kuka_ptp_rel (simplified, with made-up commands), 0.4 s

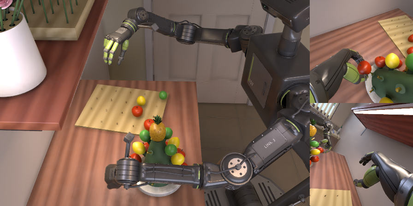R joints 68 47 -37 84 97 -57 -26, 612 -200 295, 38 43 -82, 53 63 57, 58, tips 15 10 124, 23 83 126, 6 83 126, -10 41 66, -22 39 59. L joints 77 29 -63 43 97 -80 0, 616 193 97, -45 -38 -81, -87 39 30, 39, tips 15 -18 124, 24 -73 125, 7 -71 125, -10 -42 56, -22 -42 51. Torso joints 404. Base. Camera 623 878 1015, -11 -74 -66, -99 17 -2

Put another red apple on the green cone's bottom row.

R: GRIP(58.7)
L: PTP_REL {A1 -1.79, A2 1.31, A3 -0.06, A4 3.69, A5 -0.52, A6 1.32, A7 1.13}
L: GRIP(24.3)
